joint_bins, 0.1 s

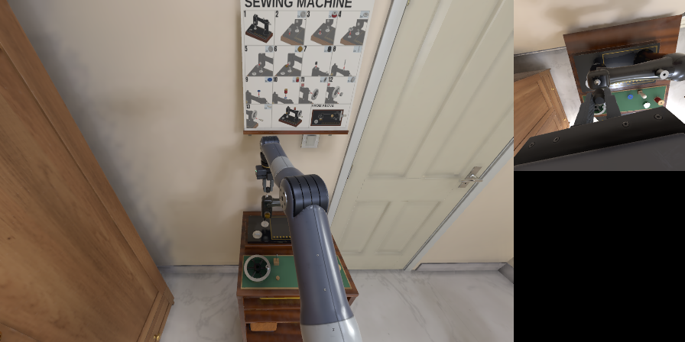R joints -9 56 31 0 93 0, 674 102 310, 0 0 -100, 16 -99 0, 21. Torso joints 522. Base. Head 0 32. Camera 32 154 810, 85 0 -53, 0 -100 0

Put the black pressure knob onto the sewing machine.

128 132 120 128 132 128 25 128 128 128 128 128 128
